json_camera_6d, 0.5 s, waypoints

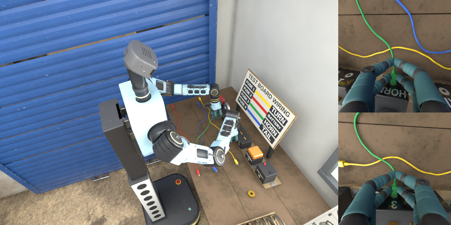R 386 173 1281, 16 69 71, -31 -65 70, 0, tips 18 -3 130, 19 7 130, -19 11 131, -19 -11 130. L 332 29 1432, 19 80 58, -25 -53 81, 0, tips 19 5 131, 19 -7 131, -19 -13 130, -19 9 130. Base. Camera 1922, -14 -69 -71
{"right": {"position": [0.386, 0.173, 1.281], "rotation": [-0.938, 0.331, -0.106, -0.307, -0.647, 0.698], "gripper": 0.000, "thumb": [0.018, -0.003, 0.130], "index": [0.019, 0.007, 0.130], "middle": [-0.019, 0.011, 0.131], "ring": [-0.019, -0.011, 0.130]}, "left": {"position": [0.332, 0.029, 1.432], "rotation": [-0.950, 0.296, -0.103, -0.252, -0.528, 0.811], "gripper": 0.000, "thumb": [0.019, 0.005, 0.131], "index": [0.019, -0.007, 0.131], "middle": [-0.019, -0.013, 0.130], "ring": [-0.019, 0.009, 0.130]}, "base": [0.000, 0.000, 0.000]}

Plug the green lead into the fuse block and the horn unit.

{"right": {"position": [0.385, 0.173, 1.281], "rotation": [-0.939, 0.330, -0.098, -0.301, -0.646, 0.701], "gripper": 0.027, "thumb": [0.018, -0.021, 0.131], "index": [0.019, 0.024, 0.131], "middle": [-0.019, 0.023, 0.131], "ring": [-0.019, -0.023, 0.130]}, "left": {"position": [0.331, 0.029, 1.432], "rotation": [-0.951, 0.292, -0.097, -0.246, -0.531, 0.811], "gripper": 0.028, "thumb": [0.018, 0.023, 0.131], "index": [0.019, -0.024, 0.131], "middle": [-0.019, -0.023, 0.131], "ring": [-0.019, 0.023, 0.132]}, "base": [-0.001, 0.000, 0.000]}
